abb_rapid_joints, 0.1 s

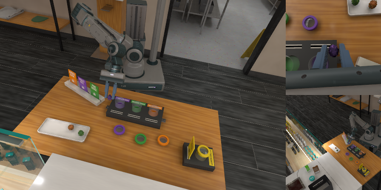R joints 94 55 108 133 -86 60 -115, 486 -132 109, 57 -12 -81, -21 -98 0, 24. Torso joints 402. Camera 1151 -70 748, -72 11 -68, 5 99 10
MoveAbsJ [93.8,55.4,107.9,132.7,-85.7,59.6,-115.2], vmax, fine, tool0;
g_MoveTo 24.2;
Set_torso [401.9];

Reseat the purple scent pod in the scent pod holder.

MoveAbsJ [92.4,55.0,109.0,137.7,-86.9,58.2,-111.1], vmax, fine, tool0;
g_MoveTo 22.9;
Set_torso [403.4];
